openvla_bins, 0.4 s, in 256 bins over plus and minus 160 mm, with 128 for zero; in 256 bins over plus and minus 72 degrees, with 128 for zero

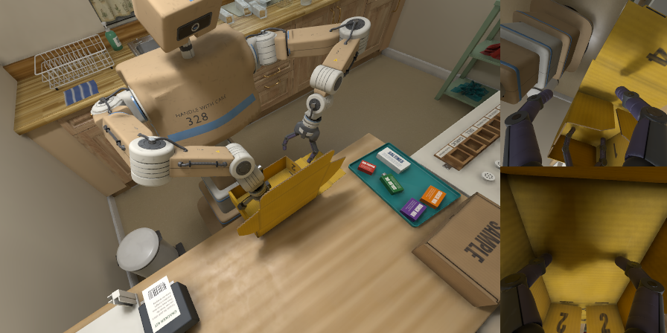R 67 136 819, 30 46 83, -55 -63 55, 92, tips 0 -55 146, 0 54 146. L 188 -52 890, -16 67 72, 84 48 -25, 92, tips 0 55 146, 0 -54 147. Base. Camera 1609, -12 -59 -80

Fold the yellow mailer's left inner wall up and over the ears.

128 128 128 128 128 128 185 128 128 128 128 127 128 175 88 158 94 125 161 187 128 128 128 128 128 128 128 128 128
